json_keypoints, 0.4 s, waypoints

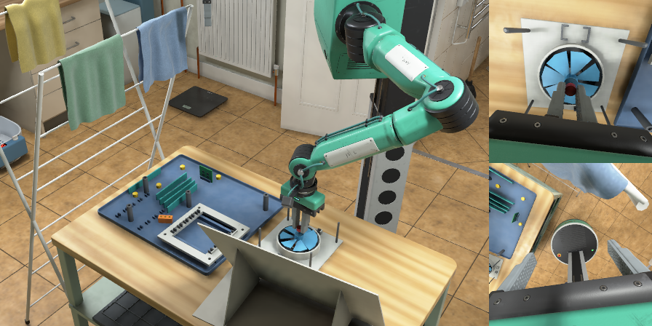R 500 -39 1297, 0 0 -100, 0 -100 0, 110. L 271 549 934, 0 0 -100, 72 -69 0, 17. Base. Camera 503 1781 2018, -5 -82 -58, -100 6 1
{"right": {"points": [499.8, -38.6, 1416.6, 499.5, 26.2, 1296.5, 499.5, -103.8, 1296.7]}, "left": {"points": [270.6, 548.7, 1054.3, 284.1, 536.3, 934.3, 257.5, 561.9, 934.4]}, "base": [0.0, 0.0, 0.000]}

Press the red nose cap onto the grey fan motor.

{"right": {"points": [499.4, -38.8, 1416.7, 499.3, 26.1, 1296.6, 499.3, -103.9, 1296.7]}, "left": {"points": [270.3, 548.4, 1044.9, 281.1, 538.9, 924.9, 260.3, 558.9, 925.0]}, "base": [0.0, 0.1, 0.000]}
